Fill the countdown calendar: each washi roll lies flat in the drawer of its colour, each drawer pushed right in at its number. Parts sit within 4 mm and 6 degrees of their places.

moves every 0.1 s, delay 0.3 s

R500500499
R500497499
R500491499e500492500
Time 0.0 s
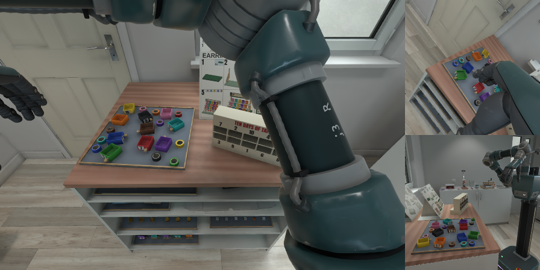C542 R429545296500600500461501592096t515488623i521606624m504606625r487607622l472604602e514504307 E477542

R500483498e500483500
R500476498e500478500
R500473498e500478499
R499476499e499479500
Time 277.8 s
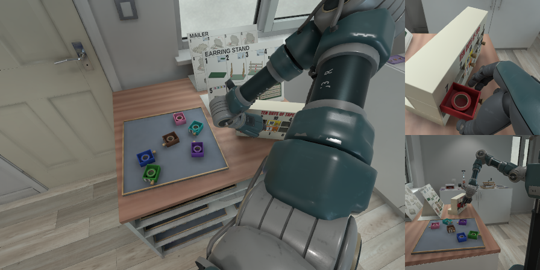C548 R545622370505587549600499491058t515510625i523583626m506583626r490542563l478540557e562518328 E450548

R496487501497512505500
R495493506496516506500r500499501
R495496508495517507500r500500501
R494497508496517508500
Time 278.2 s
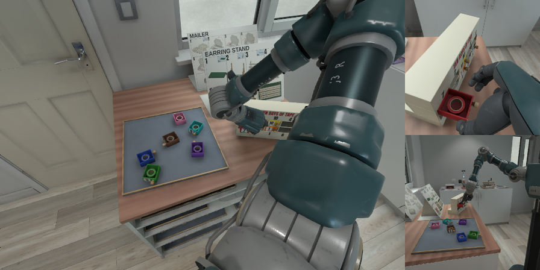C548 R544615368506588547599501484061t515509625i523585626m506585626r490541565l479540559e563512325 E450548

R495497508497517508500
R495497507497517508500
R496497507498517508500
R496496507499517508500
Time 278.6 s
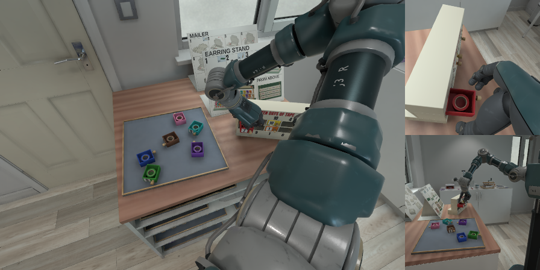C548 R542613371508591540591510460064t515507625i523587626m506586626r490540566l479540559e565515325 E450548

R495497507499517509500
R495497507500517509500
R496497507501517508500
R496497506501517508500
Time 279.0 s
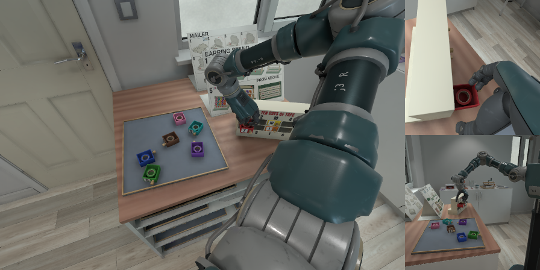C548 R540612375507593535577518438064t515507625i523587626m506586626r490540566l479540559e567520327 E450548

R495497506502517509500
R495497506503517508500
R496497506503517508500
R498493504503517508500
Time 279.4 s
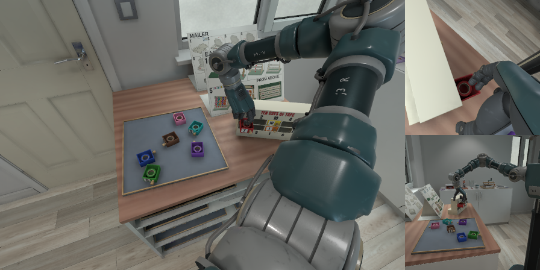C548 R538611378504594534556526421064t515507625i523587626m506586626r490540566l479540559e569524327 E450548

R501487501504517508500
R504482497504517507500
R509482494505517506500
R512490492505517506500
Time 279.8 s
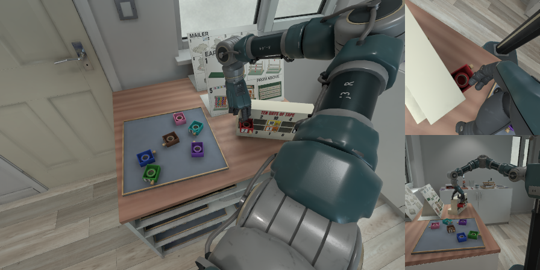C548 R536609381502593538531535412064t515507625i523587626m506586626r490540566l479540559e571526326 E450548

R513502491505517506500
R511511492505515505500
R507513495504512504500
R503510496503507503500
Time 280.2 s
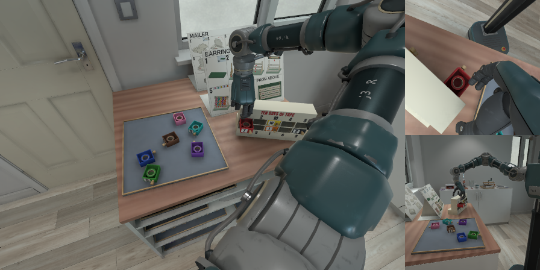C548 R540604379504590543505543410064t515507625i523587626m506586626r490540566l479540559e576521320 E450548

R501504497501503501500
R500500498
hold
hold
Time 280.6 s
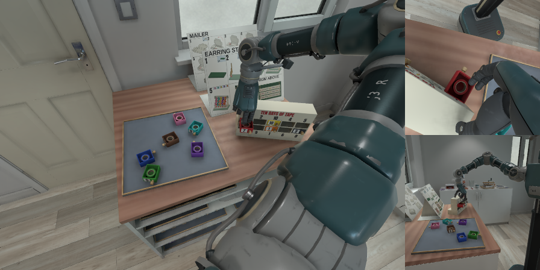C548 R543609378506588547489548413064t515507625i523587626m506586626r490540566l479540559e579519316 E450548

hold
Re508514500
R501500499e514524500
Re514526500
Re511524500
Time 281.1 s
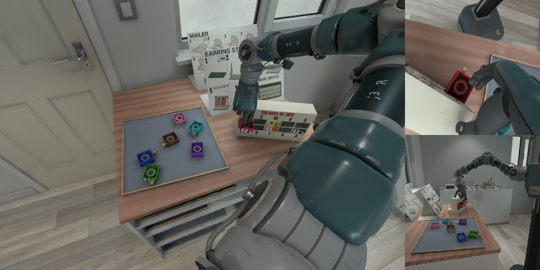C548 R543609378506588547489547413064t515507625i523587626m506586626r490540566l479540559e579519317 E450548

R499499498e509522500
R499499498e508522500
Re507521500
Re506519500
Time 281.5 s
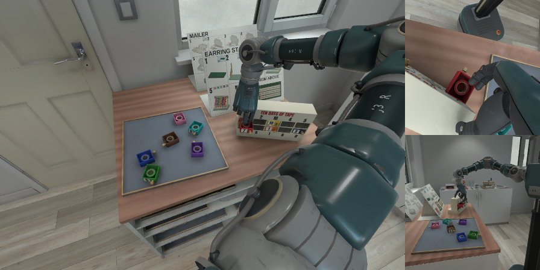C548 R543609378506588547489547413064t515507625i523587626m506586626r490540566l479540559e584528316 E450548

Re505518500
Re504517500
R500500498e503515500
Re502515501
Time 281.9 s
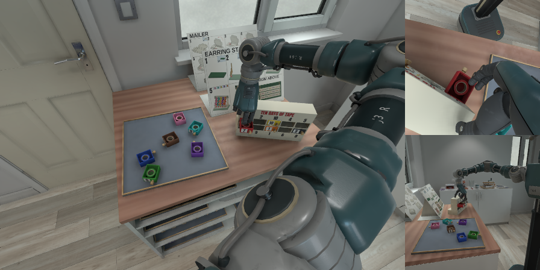C548 R543609378506588547489547413064t515507625i523587626m506586626r490540566l479540559e588536316 E450548

Re502513500
Re501513501
Re501513501
Re501513501
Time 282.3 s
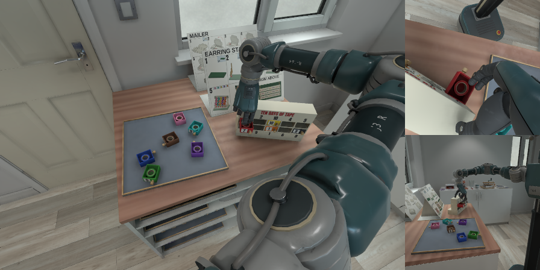C548 R543609378506588547489548413064t515507625i523587626m506586626r490540566l479540559e589543315 E450548

R500500499e501511500
Re500508501
hold
hold
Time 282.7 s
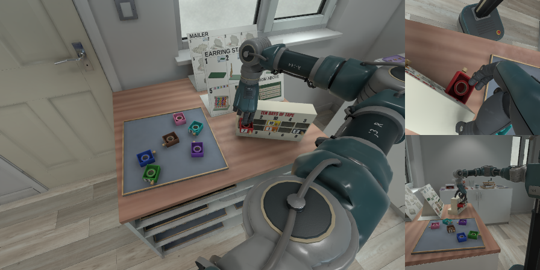C548 R543609378506588547489548413064t515507625i523587626m506586626r490540566l479540559e590548315 E450548

hold
R499502498
R498505497500501500500
R498506494
R498506490
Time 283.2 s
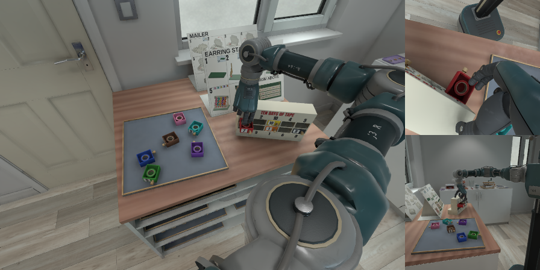C548 R543609378506588547489548413064t515507625i523587626m506586626r490540566l479540559e590550315 E450548

R499505488
R499506488501500500500
R499508489503500500500t501505500
R499511490506500499500t501508501
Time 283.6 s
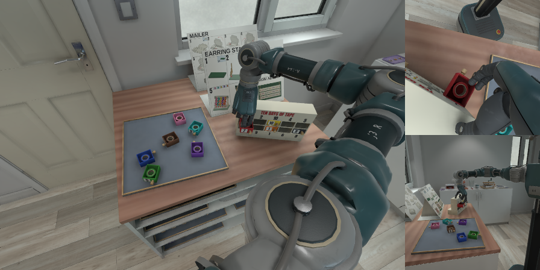C548 R542611376507588547489548413067t515505624i523587626m506586626r490540566l479540559e591550315 E450548

R499513490509500498500t501512501
R499514491510500498500t501516501
R500511496508500499500t501521501
R501508501506499499500t501524500m500501499
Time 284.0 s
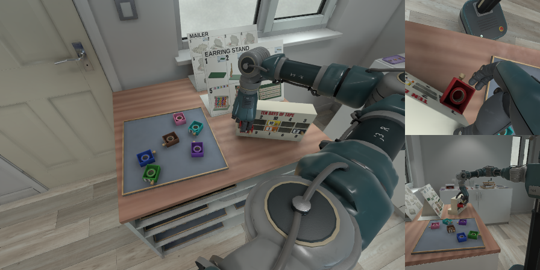C548 R542614373507585553489553416076t515496624i523587626m506586626r490540566l479540559e593549312 E450548

R502506506507499499500t501526500
R502504508508500498500t501528499i501498500
R502503508509500498500t501528498m501497500
R502503507508500498500t500527497i501495500m501496500
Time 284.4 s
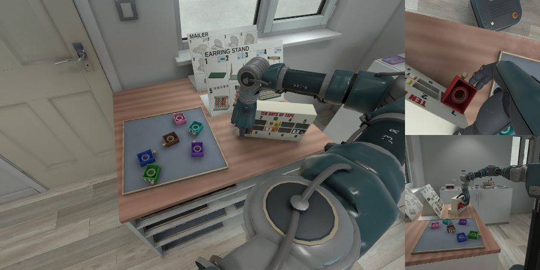C548 R542616373508576565490565425079t515494624i523588625m506588625r490540566l479540559e596547309 E450548

R502504504505500499500i501494500m501495500
Rt500522498m500495501
Ri500495501m500495501
hold
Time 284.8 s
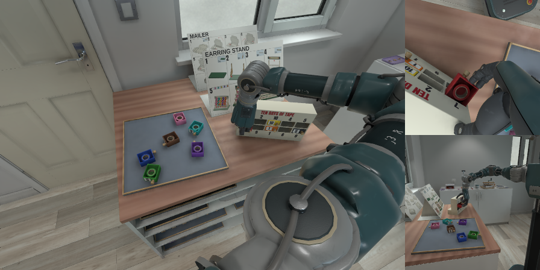C548 R542615377509566574491575434069t516505624i524590625m506590625r490540566l479540559e597547308 E450548

R501504500t499521498
R501502498i501496500m500496500
R500499496499500499500t499517499i500498500m500497500
R500496497495500500500t500514500i500498500m500497500r500500499l500500499
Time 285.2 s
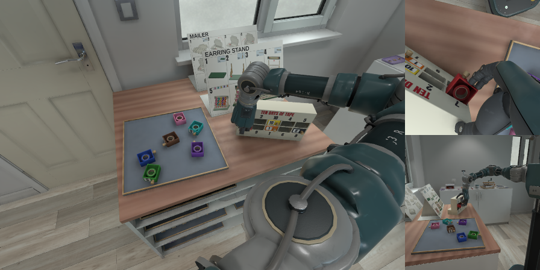C548 R542615377509565575491576436066t516507624i523587626m506587625r490540566l479540559e597547307 E450548

R500494500491500500500t500504501i500497500m500497500r500500501l500499500
R501492504489500501500m500498500
R501492507487500501500i500499500m500499500r500500501
R501492507487500502500t501501500
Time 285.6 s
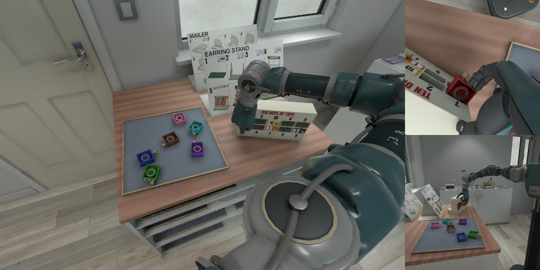C548 R542614376509567574491574434060t515510624i524585626m506585625r490540566l479540559e597546307 E450548

R500495504489499502500t501499500
R500499498
R499505493499500500500e500502500
R499509490504501499500t500499500e504502495
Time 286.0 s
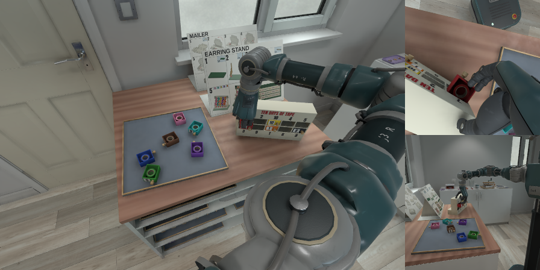C548 R543611378508579561490561422056t515512625i524583626m506583626r490540567l478539559e593548311 E450548

R499511490507500498500t500501500
R499513492511500498500t500505500
R500514493514500498500t500510500
R500510497514500498500t500514500
